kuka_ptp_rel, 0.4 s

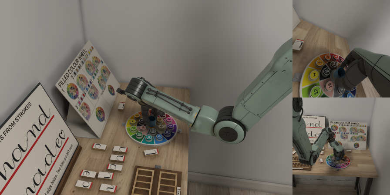R joints -20 15 87 -38 -109 94, 568 45 54, 0 0 -100, 9 -100 0, 22, tips 19 28 148, 20 84 150, 8 54 76, -13 52 67. Torso joints 713. Base. Camera -24 707 815, 56 -59 -59, -72 -70 2

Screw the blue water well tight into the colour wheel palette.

PTP_REL {A1 2.07, A2 -9.80, A3 12.82, A4 4.25, A5 18.34, A6 -29.75}
GRIP(28.2)
SET_thumb({thumb_x 1.0, thumb_y -1.5, thumb_z 0.0})
SET_index({index_x 0.0, index_y 2.7, index_z -0.5})
SET_middle({middle_x 0.0, middle_y -1.3, middle_z 10.1})
SET_ring({ring_x 0.1, ring_y -2.9, ring_z 10.4})
